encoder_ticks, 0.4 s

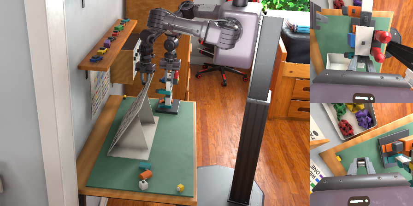R joints 89 14 -120 69 -61 9 61, 548 -100 130, 0 0 -100, -100 6 0, 24. L joints 98 7 -112 103 -68 3 105, 378 -21 206, 0 0 -100, -98 -18 0, 23. Torso joints 762. Base. Camera -100 1712 954, 27 -85 -45, -94 -32 4
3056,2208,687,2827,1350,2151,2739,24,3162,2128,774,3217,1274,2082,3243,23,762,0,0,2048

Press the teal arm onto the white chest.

3059,2210,688,2834,1348,2150,2742,18,3163,2128,778,3222,1271,2083,3247,18,761,0,0,2048
